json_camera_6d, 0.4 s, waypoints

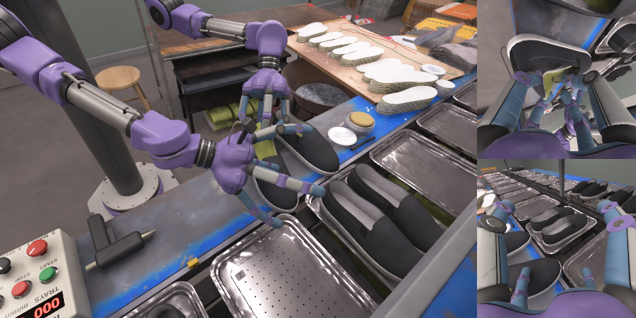R 115 40 522, 94 26 23, -29 95 8, 195, tips 0 -110 179, 110 0 179, 0 110 179, -108 -1 179. L 68 -74 688, -9 99 11, 100 8 4, 31, tips 0 25 179, 26 0 179, 0 -25 179, -24 0 178. Camera 564, 1 -67 -74
{"right": {"position": [0.115, 0.040, 0.522], "rotation": [0.198, 0.144, -0.969, -0.287, 0.954, 0.083], "gripper": 0.195, "thumb": [0.000, -0.110, 0.179], "index": [0.110, 0.000, 0.179], "middle": [0.000, 0.110, 0.179], "ring": [-0.108, -0.001, 0.179]}, "left": {"position": [0.068, -0.074, 0.688], "rotation": [-0.035, -0.116, 0.993, 0.996, 0.083, 0.044], "gripper": 0.031, "thumb": [0.000, 0.025, 0.179], "index": [0.026, 0.000, 0.179], "middle": [0.000, -0.025, 0.179], "ring": [-0.024, 0.000, 0.178]}}

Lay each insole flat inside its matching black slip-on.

{"right": {"position": [0.114, 0.042, 0.526], "rotation": [0.202, 0.136, -0.970, -0.288, 0.955, 0.074], "gripper": 0.195, "thumb": [0.000, -0.110, 0.179], "index": [0.109, 0.000, 0.179], "middle": [0.000, 0.109, 0.179], "ring": [-0.122, 0.004, 0.173]}, "left": {"position": [0.067, -0.080, 0.685], "rotation": [-0.032, -0.112, 0.993, 0.996, 0.084, 0.042], "gripper": 0.033, "thumb": [0.000, 0.026, 0.179], "index": [0.026, 0.000, 0.180], "middle": [0.000, -0.026, 0.179], "ring": [-0.026, 0.000, 0.179]}}
